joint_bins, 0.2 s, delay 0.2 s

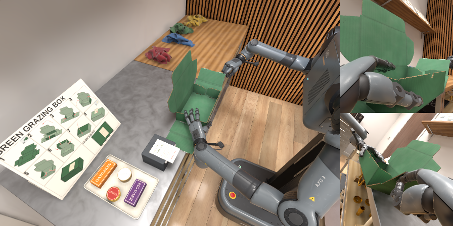R joints -13 38 12 108 102 -70 -70, 451 -295 876, 24 44 -87, 42 76 50, 0, tips 35 77 94, 29 109 121, 6 40 65, -13 37 59. L joints -1 37 -22 96 131 -40 -58, 466 69 839, 1 -89 -46, -78 29 -55, 86, tips 46 -22 125, 30 -117 118, 6 -130 118, -22 -142 99. Torso joints 693. Base. Camera 356 658 1555, 30 -59 -75, -89 -45 -1

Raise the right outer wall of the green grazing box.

153 135 110 124 125 113 133 0 128 128 128 128 128 128 128 128 128 128 128 128 128 128 128 128 128 128 128 225 128 128 128 128 128 128 128 128 128 128 128 128 128 128 128 128
